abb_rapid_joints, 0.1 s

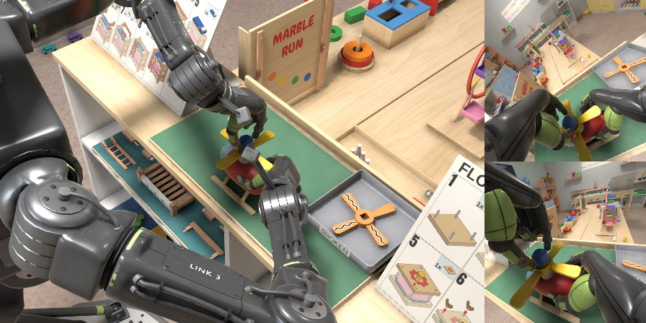R joints 66 47 -98 105 54 -13 74, 450 -29 76, -19 71 -68, 96 28 2, 44, tips 16 18 124, 21 77 126, 5 76 126, -12 71 122, -28 88 110. L joints 89 16 -98 112 51 -94 109, 445 2 157, 0 -1 -100, -98 -21 0, 19, tips 15 -23 124, 15 -70 126, 7 -44 74, -10 -40 66, -22 -39 60. Torso joints 399. Base. Camera 17 -716 994, 34 59 -73, 87 -50 0
T_ROB_R: MoveAbsJ [66.4,47.5,-98.2,105.3,53.7,-12.8,74.4], vmax, fine, tool0;
T_ROB_R: g_MoveTo 44.0;
T_ROB_R: Set_thumb [15.7,17.6,124.3];
T_ROB_R: Set_index [21.5,76.8,125.6];
T_ROB_R: Set_middle [4.5,76.3,125.6];
T_ROB_R: Set_ring [-12.0,71.3,121.5];
T_ROB_R: Set_little [-27.5,87.8,109.7];
T_ROB_L: MoveAbsJ [89.2,16.3,-97.8,112.2,51.3,-94.4,109.3], vmax, fine, tool0;
T_ROB_L: g_MoveTo 18.7;
T_ROB_L: Set_thumb [14.7,-23.3,124.4];
T_ROB_L: Set_index [14.9,-70.2,125.6];
T_ROB_L: Set_middle [6.6,-43.8,74.0];
T_ROB_L: Set_ring [-9.8,-40.3,65.9];
T_ROB_L: Set_little [-21.7,-38.9,59.6];
Set_torso [399.0];
Set_base [0.0,0.0,0.0];

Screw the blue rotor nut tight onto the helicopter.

T_ROB_R: MoveAbsJ [65.5,47.3,-98.0,104.9,52.8,-12.9,74.5], vmax, fine, tool0;
T_ROB_R: g_MoveTo 29.2;
T_ROB_R: Set_thumb [11.0,51.4,114.3];
T_ROB_R: Set_index [20.2,56.5,121.4];
T_ROB_R: Set_middle [5.0,65.1,122.5];
T_ROB_R: Set_ring [-11.5,66.3,120.4];
T_ROB_R: Set_little [-27.6,88.9,109.6];
T_ROB_L: MoveAbsJ [90.8,8.1,-99.2,103.4,61.1,-105.6,130.5], vmax, fine, tool0;
T_ROB_L: g_MoveTo 18.9;
T_ROB_L: Set_thumb [14.8,-23.3,124.4];
T_ROB_L: Set_index [15.2,-69.8,125.5];
T_ROB_L: Set_middle [6.5,-43.6,74.0];
T_ROB_L: Set_ring [-10.0,-40.1,66.1];
T_ROB_L: Set_little [-21.5,-38.9,59.7];
